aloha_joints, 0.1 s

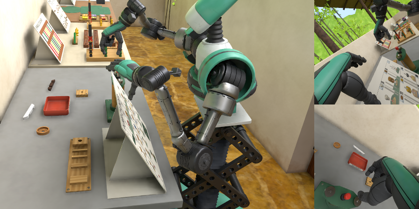R joints 97 46 -58 119 69 -104 64, 468 -121 1118, 0 0 -100, 100 0 0, 28, tips 15 17 125, 15 77 125, 6 44 74, -10 40 66, -21 39 59. L joints 29 27 25 129 92 -94 -20, 410 206 1118, 31 -52 -80, -41 69 -60, 96, tips 15 12 123, 21 -106 124, 4 -106 125, -13 -107 122, -28 -104 102. Torso joints 230. Base. Camera 407 1167 1536, -11 -88 -46, -99 9 7
[0.514, 0.469, 0.442, 2.251, 1.605, -1.639, -0.354, 1.00, 0.015, 0.012, 0.123, 0.021, -0.106, 0.124, 0.004, -0.106, 0.125, -0.013, -0.107, 0.122, -0.028, -0.104, 0.102, 1.690, 0.796, -1.016, 2.084, 1.196, -1.817, 1.115, 0.29, 0.015, 0.017, 0.125, 0.015, 0.077, 0.125, 0.006, 0.044, 0.074, -0.010, 0.040, 0.066, -0.021, 0.039, 0.059, 0.230, 0.000, 0.000, 0.000]

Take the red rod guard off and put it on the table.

[0.513, 0.469, 0.442, 2.264, 1.605, -1.638, -0.345, 1.00, 0.015, 0.012, 0.123, 0.021, -0.106, 0.124, 0.004, -0.106, 0.125, -0.013, -0.107, 0.122, -0.028, -0.104, 0.102, 1.688, 0.809, -1.008, 2.096, 1.203, -1.817, 1.117, 0.30, 0.015, 0.016, 0.124, 0.015, 0.077, 0.126, 0.006, 0.044, 0.075, -0.010, 0.040, 0.066, -0.021, 0.039, 0.059, 0.230, -0.004, -0.004, 0.009]
